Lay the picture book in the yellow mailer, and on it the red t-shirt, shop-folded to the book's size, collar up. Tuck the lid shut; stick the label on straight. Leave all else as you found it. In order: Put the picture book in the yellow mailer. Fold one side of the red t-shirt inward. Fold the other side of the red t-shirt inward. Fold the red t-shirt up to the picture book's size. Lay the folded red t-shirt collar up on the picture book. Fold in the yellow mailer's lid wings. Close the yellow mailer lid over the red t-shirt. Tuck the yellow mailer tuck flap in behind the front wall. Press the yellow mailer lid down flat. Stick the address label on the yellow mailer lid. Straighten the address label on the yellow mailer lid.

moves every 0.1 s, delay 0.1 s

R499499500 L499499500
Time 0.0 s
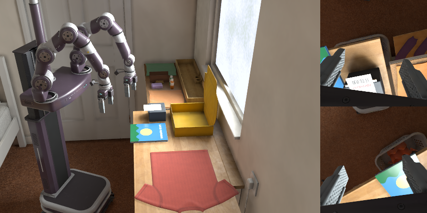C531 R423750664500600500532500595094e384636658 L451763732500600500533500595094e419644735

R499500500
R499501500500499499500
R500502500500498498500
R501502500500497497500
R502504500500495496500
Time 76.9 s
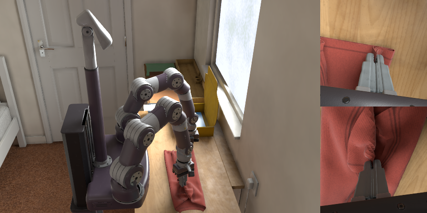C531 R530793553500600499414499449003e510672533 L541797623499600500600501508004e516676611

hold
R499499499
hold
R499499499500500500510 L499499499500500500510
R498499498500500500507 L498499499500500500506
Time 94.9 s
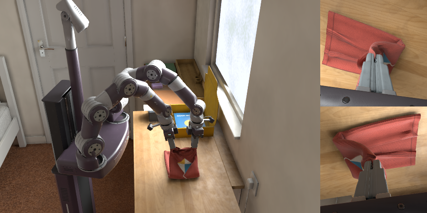C531 R518765594522598502492500600003e463661562 L545765596497600499525500403003e494667612

hold
R499499497 L499499497
hold
hold
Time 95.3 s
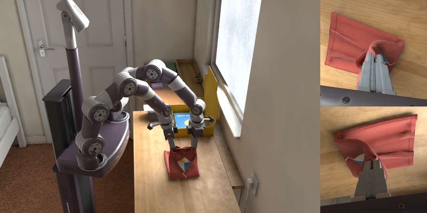C531 R519765594522598502492499600003e463661565 L545765596497600500525501403003e494667615

hold
hold
hold
hold
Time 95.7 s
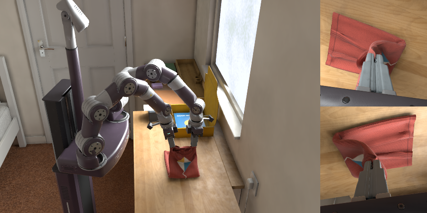C531 R518765595522598502492500600003e463661566 L545765597497600500525500403003e494667615

hold
R499500502 L499500502
R498501504 L498501504
R498503507 L498503507
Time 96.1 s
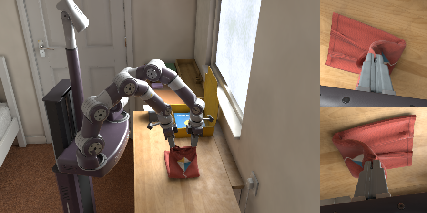C531 R518765595522598502492500600003e463661566 L545766597497600500525500403003e494667615

R498506510 L498505510
R497509513 L498508513
R497511515 L498511515500500499500
R497512515500500499500 L498512515
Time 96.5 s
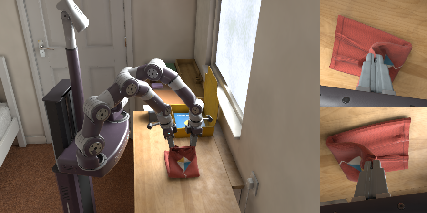C531 R518769600522598502492500600003e464664569 L544769602497600499525500403003e495667617

R497513514 L498512514
R497514513 L497514513
R496516512 L497516512501500499500
R497516511 L497517511
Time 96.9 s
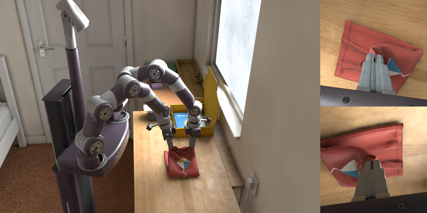C531 R517775606523597502492500600003e466668574 L544775608498600499525500403003e497669620

R497517510 L497517510
R497518509 L498517510500500500500
R497518508 L498518509
R497518508 L497519508
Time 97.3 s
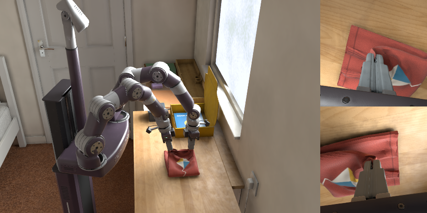C531 R516783611523597502492500600003e468674579 L543784613498600500525500403003e499673622

R497518507 L498518507
R497515505 L499514505
R498511503 L498511503
R498507502 L498508502
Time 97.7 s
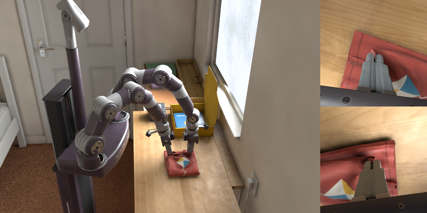C531 R516791614523597502492500600003e470681583 L543791616498600500525500403003e503678623

R498504501 L498505501
R499501500
R499500499
hold
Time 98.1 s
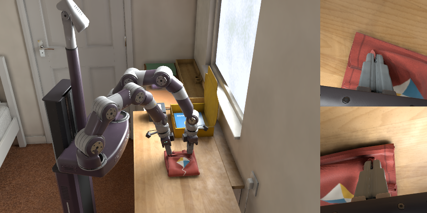C531 R515793615523597502492500600003e470683584 L542793617498600500525500403003e504680623

hold
R498498503500501500514 L499499503500500499514
R498498506500501501521 L498498506500500499521
R499499506499500501500 L498498506499500500500
R499499504497500500505 L498499505498501500505
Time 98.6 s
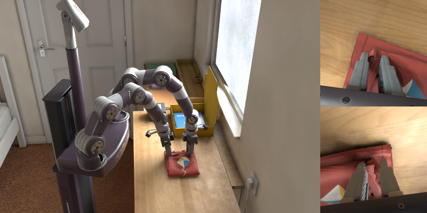C531 R515793616522598502493500600024e470683585 L542793618499600500525500403024e503679624

R499499503497500500500 L498500504497501499500
R498500502496500500505 L498499503496501499505
R498500502496500500500 L499499502496501500500
R499499502497500500505 L499500501497501500504
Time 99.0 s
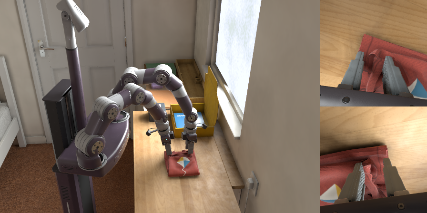C531 R515793618522598496493505600034e470685587 L542793620499600495523495403034e503679627

R500500500497500500500 L501500500497501500500
R499502499497500500500 L499500499497501499500
R499504500 L497504499
R498506500 L497507500
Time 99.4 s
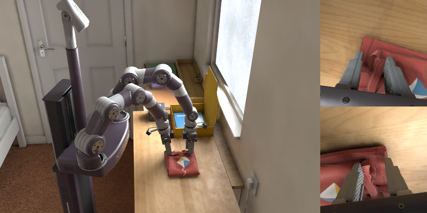C531 R515793618522597492493510599039e470686589 L542794621499600490522491403038e503680629

R499505499500500500500
hold
R499499499 L499499499
hold
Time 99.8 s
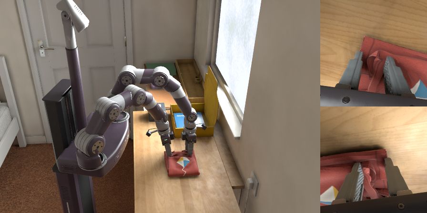C531 R515795618521597491493511599039e470688589 L541796621500599490522490403038e500683629

hold
hold
hold
R499501499
R500502499
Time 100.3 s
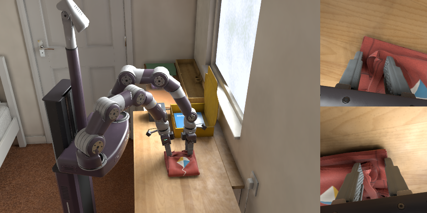C531 R515795618521597491493511599039e470688589 L541796621500599490522490403038e500683629

hold
hold
hold
R498497499501500500500 L499497499501499500500
R499494499 L499494499502499500500
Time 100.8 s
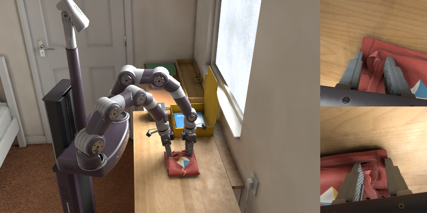C531 R515796618521597491493511599039e471689590 L541796621500599490522490403038e500683629

R499490498502500499500 L499490498503499499500
R499488498504500499500 L499487497503498499500
R499486497504500499500 L499485497503497500500
R499486497503499499500 L499485498504498500500
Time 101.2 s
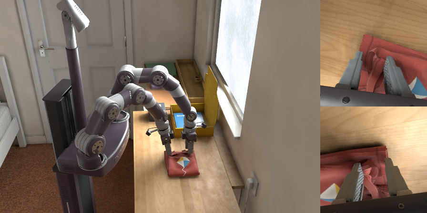C531 R515793618522597495493507600039e470685587 L542792620501600493524493403038e498680628

R499486498504500499500 L500485498504498500500
R499487498504500499500 L499487497503498500500
R500489498 L499489498503498500500
R499493498501500500500 L499493498
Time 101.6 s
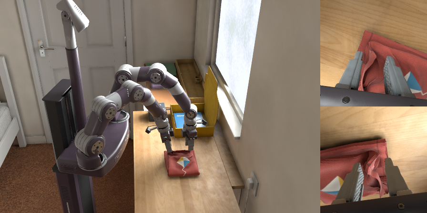C531 R515787617524597501492501600039e468679584 L542786619501600499527499404038e496676626

R499496499501500500500
L499498499
hold
hold
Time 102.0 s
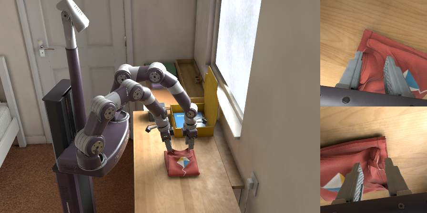C531 R515785617524597502492500600039e468678583 L542784619501600500528500404038e495675625

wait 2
R499500500499500500500 L500501501500499501500
R499502502498500501500 L500503502499499501500
R498505503497500501500 L501507503497498501500
R498508503495500502500 L501510503496497502500
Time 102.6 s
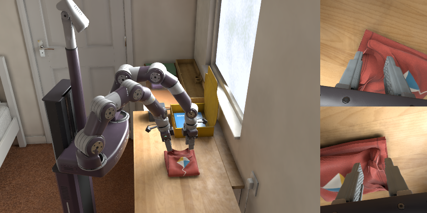C531 R515786617523597500492502600039e468679584 L542785620500600500529500404038e496676626

R498510502495500502500 L501511502496497502500
R499511501496500501500 L500512501496498502500
R499512499 L499513500
R498513499500500500500 L498513499
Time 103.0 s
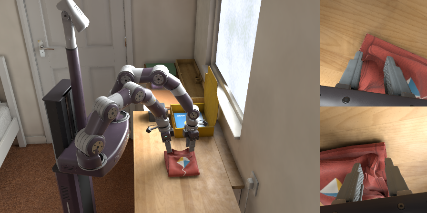C531 R515790619520598493492508599039e469684588 L543791621496600493533495406038e500681628

R499510499 L498510499
R499506499 L499507499
R499504499500500500500
hold
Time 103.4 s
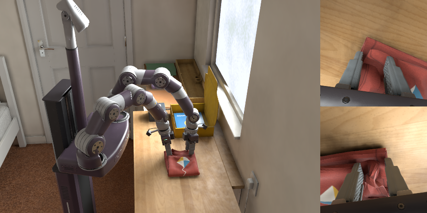C531 R515795618520598493492509599039e471687589 L542796621496600493533494406038e502684628

hold
hold
L499500500
R499501499 L499501499
R499502499 L499502499
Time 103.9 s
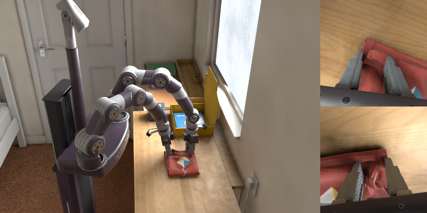C531 R515795618520598493492509599039e471688589 L543796621496600493533494406038e502684628

R500503499 L499503499
R500503499 L499503499
R500502499 L498502499
R499502499 L498502499
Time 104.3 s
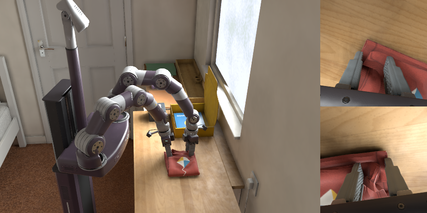C531 R515797618520598493492509599039e471689589 L543798621496600493533494406038e502685628

R499503499 L499502499
L499502499
R500502499
L499502499
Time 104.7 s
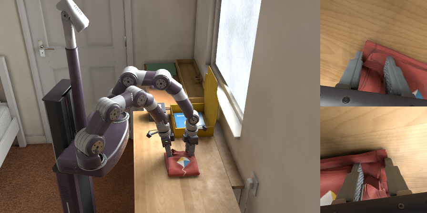C531 R515798618520598493492509599039e471689589 L542798621497600493533494406038e503686628

hold
R499502498500500500496 L499502499500500500496
R500503497 L499502498
R500502496500500500495 L499502497500500500495
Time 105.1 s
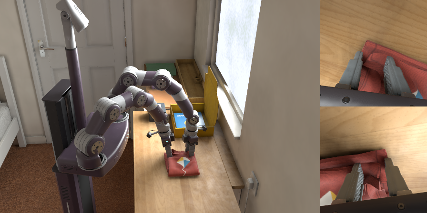C531 R515798618520598493492508599035e472690589 L542799621497600493533494406034e503686628

R499502495 L500502497
R499503495499500500496 L500502497501500500496
R499502495 L499502497
R499502495500501500495 L499502497500500500495
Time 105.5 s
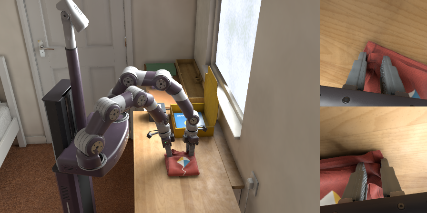C531 R516798618520598493492508599027e472689589 L543799620497600493533494406026e503686627

R499503495 L500502496
R499503496499500500496 L500502497500500500496
R499503496 L500502497
R499503496500500500495 L499502497500500500495
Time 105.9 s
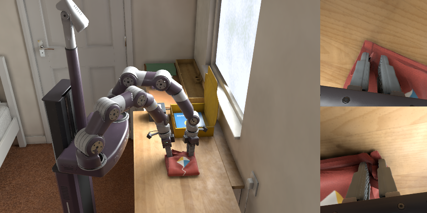C531 R516798616520598493493508599019e472689588 L543799619497600493533494406018e503687627

R499503495 L499502497
R499503495500500500495 L499502497501500501496
R499503495 L500503496
R499502495499500501495 L500503496500500500494
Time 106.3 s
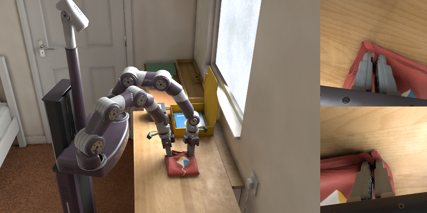C531 R516798616521598494493508599011e472689588 L543798618497600493533494406011e503687626

R499502495499500501495 L500502496500500500494
R499503496 L499502497500500500500
R498503496
hold
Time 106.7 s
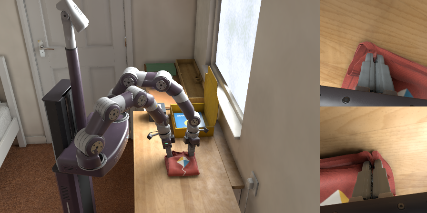C531 R516798615520598493493508599007e472689587 L544798617497600493533495406005e503687626

L499503499500500500490
hold
L498502499
hold
hold
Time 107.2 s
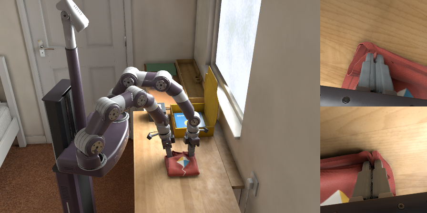C531 R516798614520598493493508599007e472688587 L544798617497600493533494406004e503687626

R499501497500500500500 L499500499
R499498497501500500500 L499497498501499500500
R499493497502500500500 L498493498502499500500
R499489496502500499500 L498488498502500499500
R498486497503500499500 L499486497502500499500
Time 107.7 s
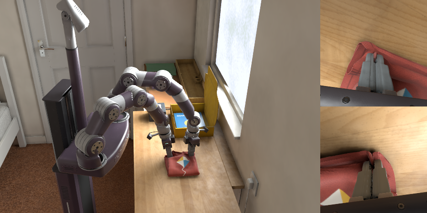C531 R516797614520598495493507599007e472687586 L544797616497600494534496406004e503686625

R498485498503500499500 L499485497503500500500
R499486498503500499500 L499486498503500500500
R500487498503500499500 L499487498502500500500
R500489498 L499489498502500500500
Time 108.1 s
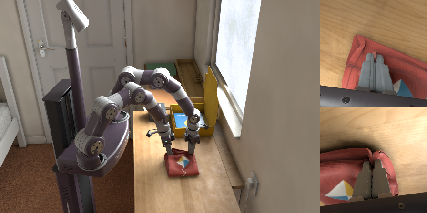C531 R516791613522598499493503600007e470681583 L544791616498600498533499406004e500681624

R499493498501500500500 L499492498
hold
hold
R499499500
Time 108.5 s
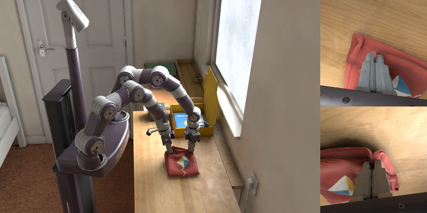C531 R516788612522598501493500600007e470679581 L544788615498600500533501406004e499679623

hold
hold
R499502500 L499501500
R499505501 L499503501500500499500
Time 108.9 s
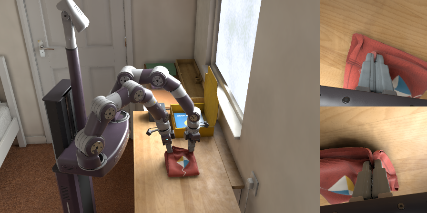C531 R516788613522598501493501600007e470679581 L544788615498600500533501406004e499679623

R499508502 L499505502
R498510503 L498507503
R498511503501499499500 L498508503
R499510502 L499507503
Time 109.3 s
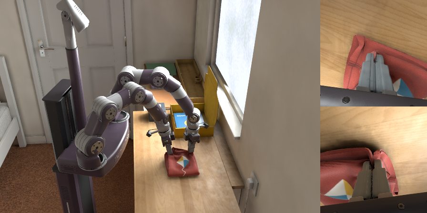C531 R516791614522598501493501600007e470682583 L544791616498600500533500406004e500681624

R499508502 L498506503
R498506501 L498504502
R498503500
hold
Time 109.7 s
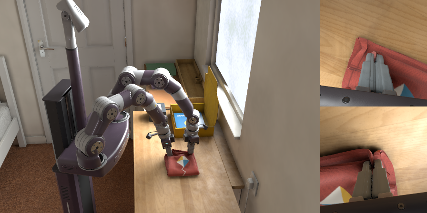C531 R516795615523597502492500600007e471685584 L543794618498600499533500406004e501683624

L499499499
hold
L499499500501500499510
L499499502
L499497504500500500521
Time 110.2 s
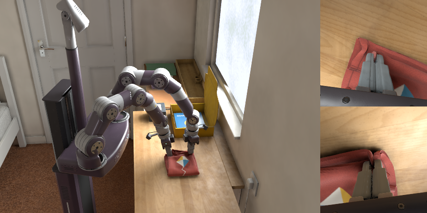C531 R516796615523597502492500600007e471685584 L543794618499600500533500406004e501683624

L499493506500497502500
L499488507501492503506
L501484506501488503500
L502483503501485503500
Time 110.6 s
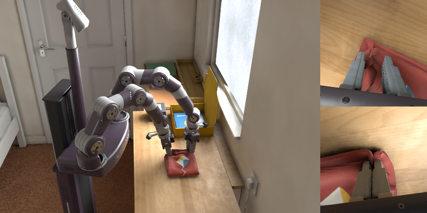C531 R516796615523597502492500600007e471685584 L543791620497600500539502408031e500681626

L502488501501483503500
L503493500501483503504
L503496499502483502500
L502497499502483502500
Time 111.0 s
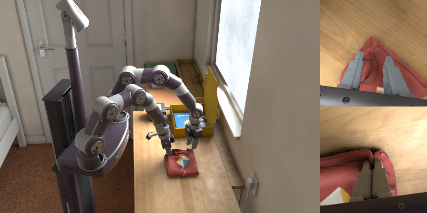C531 R516795615523597502492500600007e471685584 L545786622492600500560505420035e501680627

L501497499502483502500
L501498499502484502505
L501498498501483501500
L501498498501483501500
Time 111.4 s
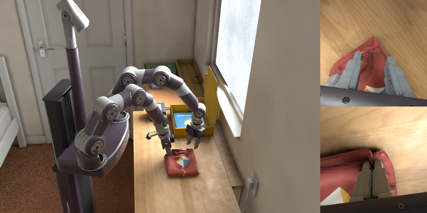C531 R516795615523597502492500600007e471685584 L546785622489599501578509439040e502681626

L500498499502484502500
L499499499502484502500
L499500499502483501500
L499500499502483500503
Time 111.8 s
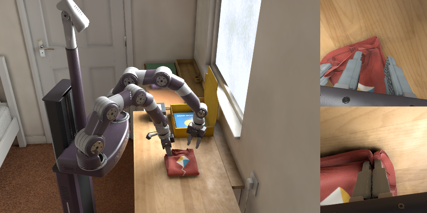C531 R516795615523597502492500600007e471685584 L547785621486599500591513461040e504682626

L499500499502483500500
L498501499503483500500
L498502499503483500500
L498503499502484500500
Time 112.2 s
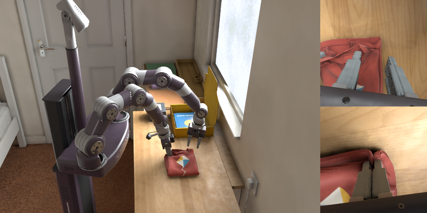C531 R516795615523597502492500600007e471685584 L547786621486599500598514487043e504682626

L498503499502485500500
L498503499502487500500
L498502499501491500500
L498501499501495500500
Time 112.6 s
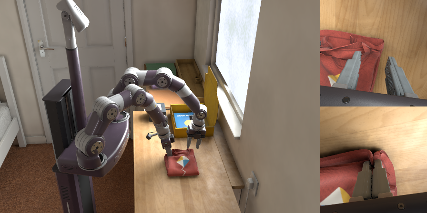C531 R516795615523597502492500600007e471685584 L546787621486599500598514511043e504683626

hold
L499499499500499500500
hold
hold
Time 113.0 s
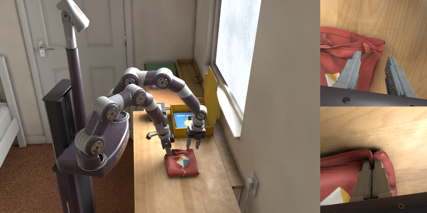C531 R516795615523597502492500600007e471685584 L546788621486599500598514516043e504683626

hold
L498501497500501500500
L498504495499502501496
L497507494499503502500
L497509494499504502500
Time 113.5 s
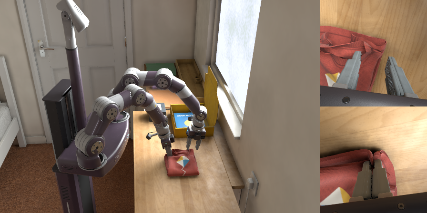C531 R516795615523597502492500600007e471685584 L546789620485599499598515515039e505684626

L498511495
L498512497
L498510499
L499507500
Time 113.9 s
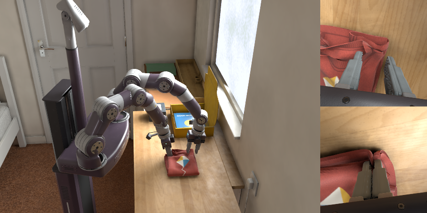C531 R516796615523597502492500600007e471685584 L545794618483598499598517511039e507688625

L499503500
hold
hold
L499500499
L499501499
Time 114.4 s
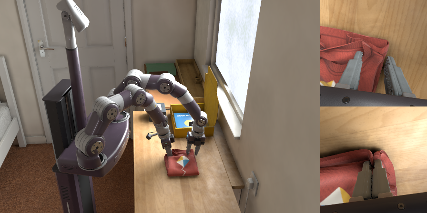C531 R516795615523597502492500600007e471685584 L545796618483599499598517511039e508690625

L498502499
L498503499
L498503499
L498503500
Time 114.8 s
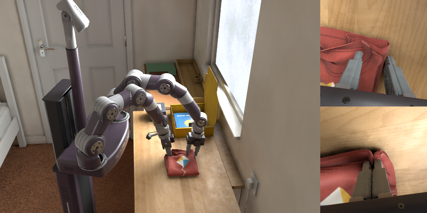C531 R516795615523597502492500600007e471685584 L545798618483599499598517511039e508691625

L498503500
L498503499
L498503499
hold
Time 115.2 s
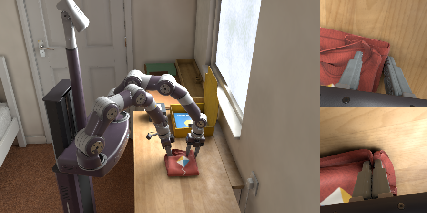C531 R516795615523597502492500600007e471685584 L545799618483599499598517511039e508691625

hold
hold
L498503499500500500496
L497503499
L496502499500500500496
